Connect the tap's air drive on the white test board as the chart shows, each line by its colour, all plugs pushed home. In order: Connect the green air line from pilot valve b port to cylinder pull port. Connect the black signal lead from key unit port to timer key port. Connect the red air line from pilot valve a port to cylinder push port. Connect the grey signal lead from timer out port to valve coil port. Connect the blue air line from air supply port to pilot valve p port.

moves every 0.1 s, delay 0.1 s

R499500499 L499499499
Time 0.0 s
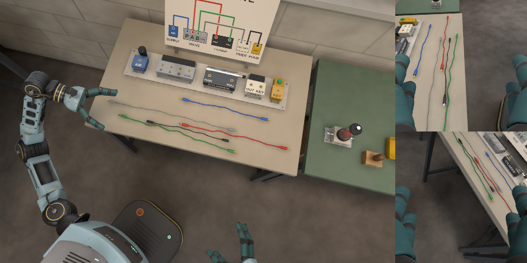C574 R522716221458553574566461565112t519434631i519566631m481566631r481434631e533756151 L419710327588542478474504403112t519566631i519434631m481434631r481566631e339744299

hold
hold
L500500499
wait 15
R500498499 L499498499
R500495499e500496500 L499495499e501496500
R500491499e500491500 L499491499e500491500
R499486499e500486500 L499486499e500486500
R499481499e500481500 L499481499e500481500
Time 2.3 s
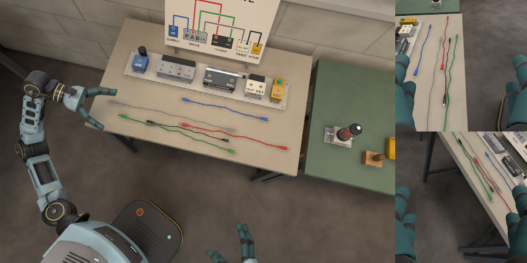C574 R522715221458553574566461565112t519434631i519566631m481566631r481434631e533755151 L419709327588542478474504403112t519566631i519434631m481434631r481566631e339743299

R499476499e500476501 L499475499e501477501
R500471499e500472501 L500471499e502473501
R500466499e501468502 L500466499e504470502
R499466499e501468501 L500467499e504470502
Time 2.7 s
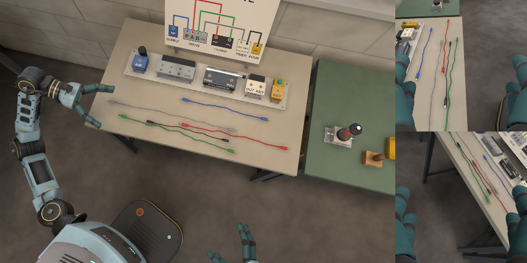C574 R522708221458553574566461565112t519434631i519566631m481566631r481434631e533748151 L419702327588542478474504403112t519566631i519434631m481434631r481566631e339736299

R499469499e501470501 L499469499e503472502
R499472499e500473501 L499471499e502474501
R500472499e500473500 L499472499e501473500
R500473499e500474500 L500473499e500474500
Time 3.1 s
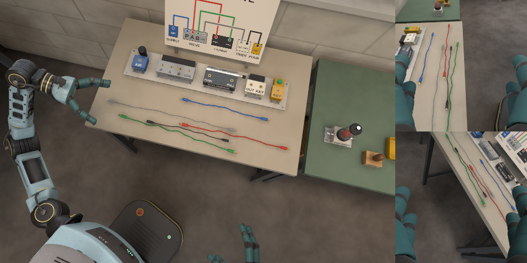C574 R522697221458553574566461565112t519434631i519566631m481566631r481434631e533738152 L419692327588542478474504403112t519566631i519434631m481434631r481566631e340726299

R499474499e500475500 L500474499e500474500
R499475499e500476500 L500475498e500475500
R499475499e500476501 L499475499e501476501
R499473499e500473501 L499473499e501474501
